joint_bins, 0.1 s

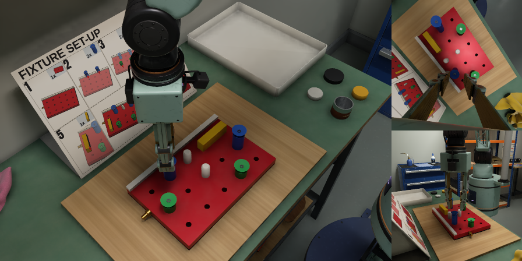R joints -43 31 116 0 32 -3, 524 459 145, 1 1 -100, -71 70 0, 48. Torso joints 155. Camera 129 766 823, 45 -45 -77, -72 -69 -1

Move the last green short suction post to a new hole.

122 128 128 128 128 134 69 128
